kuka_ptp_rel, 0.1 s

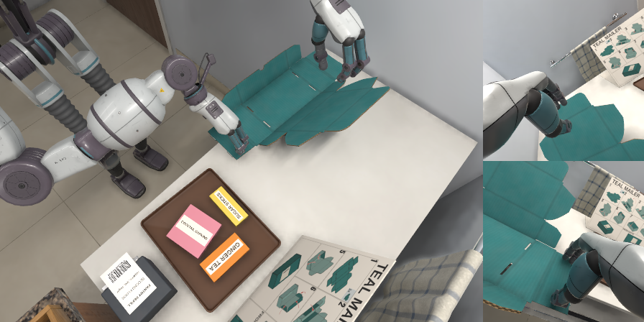R joints 52 18 -65 108 2 -92 81, 613 96 24, 6 13 -99, 97 -24 3, 85, tips 22 5 153, 30 111 155, 6 111 154. L joints 60 38 -25 103 41 -75 17, 811 253 285, 20 -5 -98, -95 23 -21, 37, tips 21 -29 153, 30 -87 155, 6 -87 154. Torso joints 515. Base. Camera 915 -289 820, -25 37 -89, 83 55 0

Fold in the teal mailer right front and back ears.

R: PTP_REL {A1 0.00, A2 0.05, A3 0.04, A4 -0.02, A5 0.06, A6 0.08, A7 -0.01}
R: GRIP(83.9)
R: SET_thumb({thumb_x -0.9, thumb_y 0.5, thumb_z 0.1})
L: PTP_REL {A1 -2.90, A2 1.56, A3 1.42, A4 1.53, A5 1.30, A6 0.82, A7 0.42}
L: GRIP(39.7)
